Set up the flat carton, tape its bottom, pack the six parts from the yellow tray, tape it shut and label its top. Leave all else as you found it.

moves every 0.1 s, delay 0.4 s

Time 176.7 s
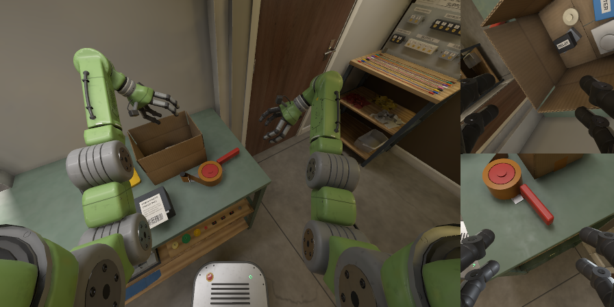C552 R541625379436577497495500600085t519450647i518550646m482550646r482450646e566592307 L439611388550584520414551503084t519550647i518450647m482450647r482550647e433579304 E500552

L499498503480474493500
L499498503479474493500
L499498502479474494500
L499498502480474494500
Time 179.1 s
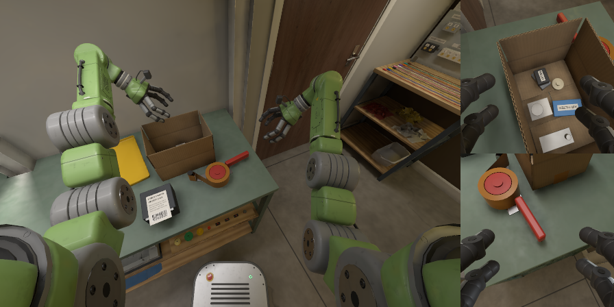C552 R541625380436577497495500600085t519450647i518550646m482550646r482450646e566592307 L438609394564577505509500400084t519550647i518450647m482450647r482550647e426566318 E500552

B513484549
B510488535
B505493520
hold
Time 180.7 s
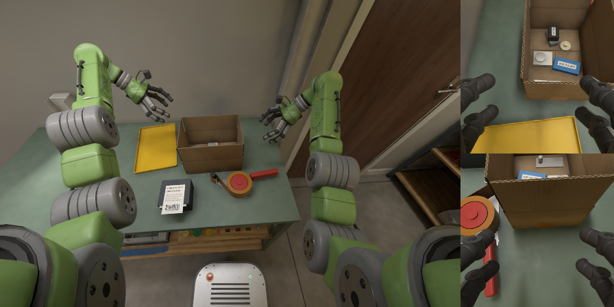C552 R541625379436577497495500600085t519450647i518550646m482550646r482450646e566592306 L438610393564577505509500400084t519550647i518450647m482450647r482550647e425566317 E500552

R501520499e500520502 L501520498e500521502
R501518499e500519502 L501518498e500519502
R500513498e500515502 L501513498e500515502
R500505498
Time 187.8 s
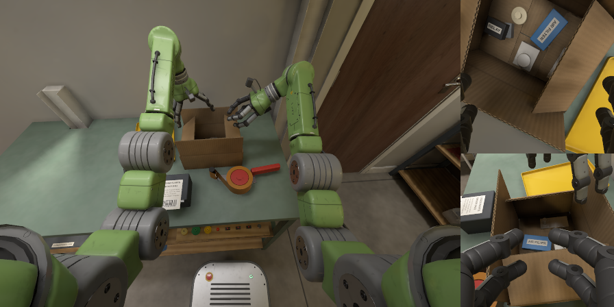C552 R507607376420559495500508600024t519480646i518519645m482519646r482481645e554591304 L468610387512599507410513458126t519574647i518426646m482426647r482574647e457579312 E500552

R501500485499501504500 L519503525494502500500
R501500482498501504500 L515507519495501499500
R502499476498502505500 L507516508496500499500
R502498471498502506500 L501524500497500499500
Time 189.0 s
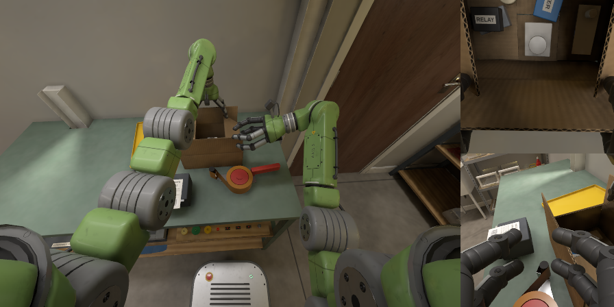C552 R510605350407537502509517598029t519477647i518523647m482522647r482477646e557604276 L480626404500600503400500492126t519574647i518425646m482426647r482574646e467574326 E500552

hold
Lt499500499
Rm500501500
hold
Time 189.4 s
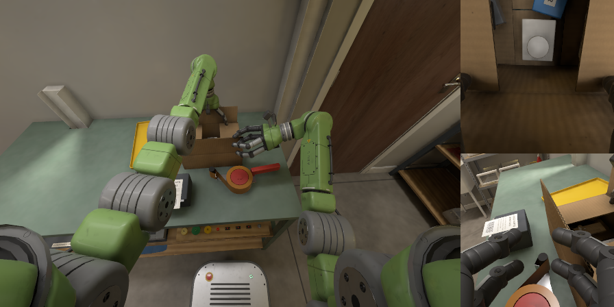C552 R510614350407537501508517598029t519477647i518523647m482522647r482477646e557607275 L480637405500600503400500492126t519574647i518426647m482426647r482574646e467579326 E500552

Lt499500500
hold
R499500501m500502500
Lt499500501
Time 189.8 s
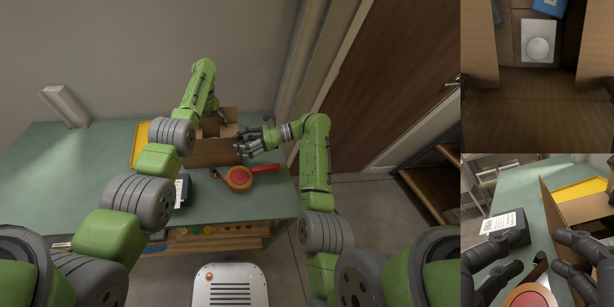C552 R510615351407537501508517598029t519477647i518523647m482522647r482477646e557608275 L480638405500600504400500492126t519574646i518426647m482426647r482574646e467580326 E500552

hold
hold
hold
R499500508
R498500515
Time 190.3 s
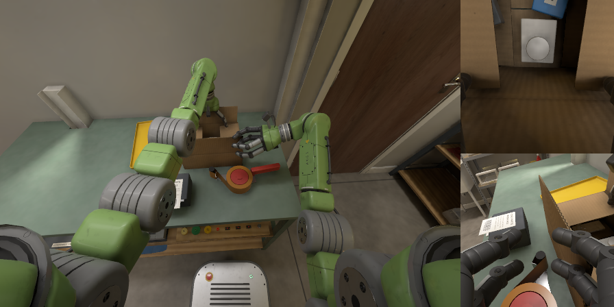C552 R510615351407537501508517598029t519477647i518523647m482522646r482477646e557608276 L480638405500600504400500492126t518574646i518426647m482426647r482574646e467580327 E500552

R498499519
R497500520m500504501
R496503522m500506501 Lt501500500
R495507522501499500500m500507501 Lt501499500
R495515518504496500500m500508501 Lt502498500
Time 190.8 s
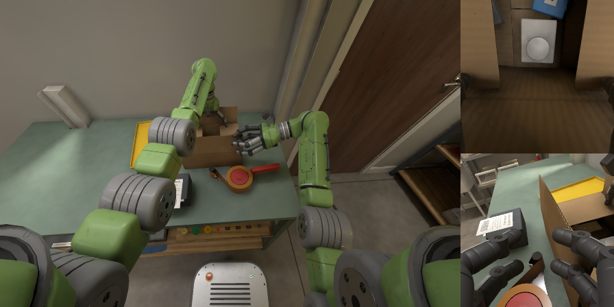C552 R510616354407537501508518598029t519477647i518523647m482521646r482477646e557607279 L480638405500600504400500492126t518574647i518426647m482426647r482574646e467580327 E500552

R495523512509493500500m500509502
R494529503517490500500m500509502
R493531495524489500500m500509502 L500501497t501498501i500502500
R492529489528493501500m500507501 L500487496
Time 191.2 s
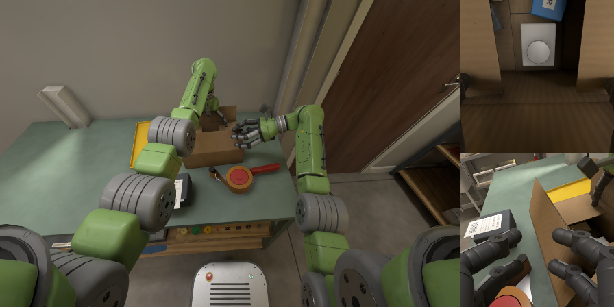C552 R509617363407537501508517598029t519477647i518523647m482519646r482477646e557606287 L480638405500600504400500492126t517575646i518425647m482426647r482574646e467580326 E500552

R492525486528497502500 L500471495
R493521486524499502500 L503459494t501498501i500502501
R494517489517499501500m500500501 L505454494t499500500i500500501
R496512494509499500500m500497500 L506465489t499501500i500499500
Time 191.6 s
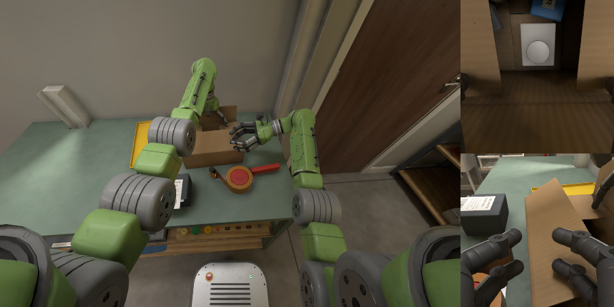C552 R507627365407537498495493600029t519477647i518523647m482525647r482477646e557610290 L480638405500600504400500492126t519575646i518425646m482426647r482574646e467580326 E500552

Rm500493500 L505481484m500498499
Rm500491499e499508501 L503495478
Rm500490499 L500502473499501500500
Rm500491499 L494510470m500497499
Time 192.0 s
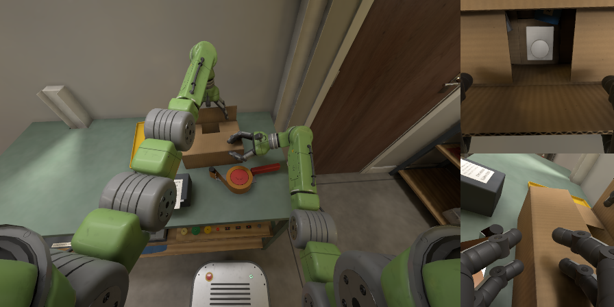C552 R505634362406534509493458590029t519477647i518523647m482532647r482477646e556620279 L481623404500600504400500491126t519573647i518427647m482427647r482574646e468572326 E500552

Rm500492500 L488515470m500498499
Rm500492500 L484520475
L484523481m500504502
Rm500494499 L485525487m500508504
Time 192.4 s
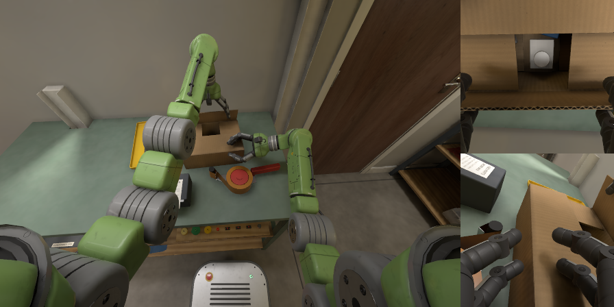C552 R505635361406533510493455589030t519477647i518523647m482527647r482477646e556622278 L483619395500600504400500491126t518574647i518426647m482426647r482574646e468575319 E500552

L486526491m500508504
L490524495m500509504
Rm500493498 L494520497m500509504
L497513499m500509503
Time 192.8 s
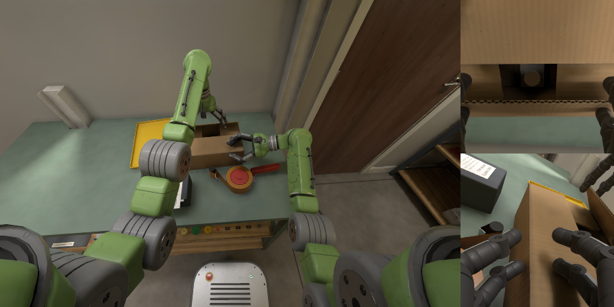C552 R505635362406533509493455589030t519477647i518523647m482524648r482477646e556622279 L478626386500600505400501491126t518574647i518426646m482419644r482574647e465585310 E500552

L497508500m500509503
hold
Lt499501499m500509503
R499502498498500500500t500497500i500503500m500495498r500497500e500499500 L497502501500500500500t499498499i500503500m500508501r500496500e499505502
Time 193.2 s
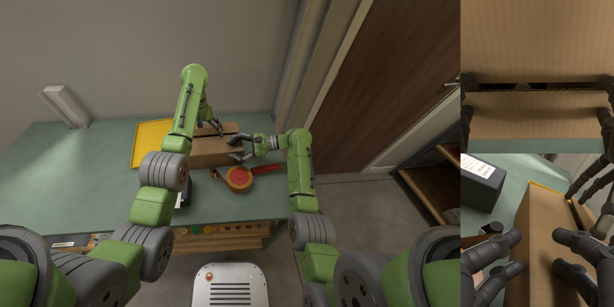C552 R505635362406533509493455589030t519477647i518523647m482524647r482477646e556622280 L474634384500600504400500492126t519573647i518426646m482423646r482574646e463592308 E500552

R501496495496500500500t500491500i500508500m500501498r500492500e501500500 L495490504502500500500t500492500i500509500m500510501r500491501
R505488492493499501500t500488500i500512500m500507498r500488500e502498501 L492476508505500501500t500488500i500512500m500513500r500487500
R510484493492499501500m500509499 L488466513509500501500t499488500i500512500m500513500r500488500
R515483495493499502500m500510500 L485462517512500501500t499491500i500505500m500506500r500496500
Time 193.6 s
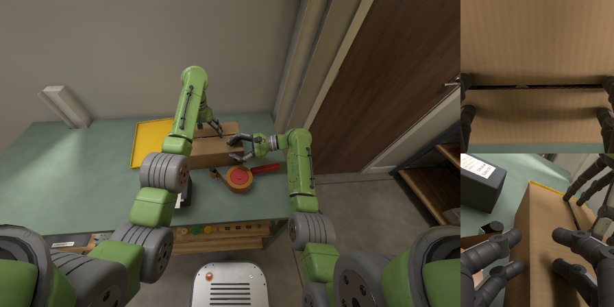C552 R505635362406533509493455589030t519477647i518523647m482524647r482477646e555622280 L474635384500600504400500492126t519574647i518426646m482425646r482574646e463592308 E500552

R520486498492499502500m500508501 L486459520511496499500t500498500r500499500
R526487503492499502500m500506501 L491459520508491496500t500496503i500516502m500516502r500484502
R532489507493499502500m500504501 L501466517502485491500t500505500i500502500m500503500r500498500
R536493509493499501500m500501500 L510474513497480486500t500499499i500500499r500501499
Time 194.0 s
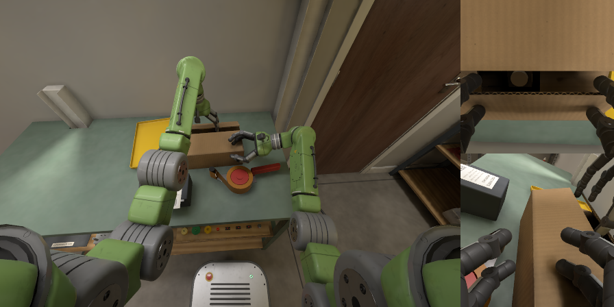C552 R508631359406533506493462592051t519466647i518533647m482529645r482467646e557620279 L472626387499599511400500491108t519562647i518438647m482438646r482561647e462590308 E500552

R537497510495499498500m500499500 L515480511494476483500m500494499
R536501510497500495500 L517485510492475482500e496477518
R534506510498501491500 L517489509491475482500i500499500r500501500e495488519
R533510511499501488500 L516493508492475482500e495495516
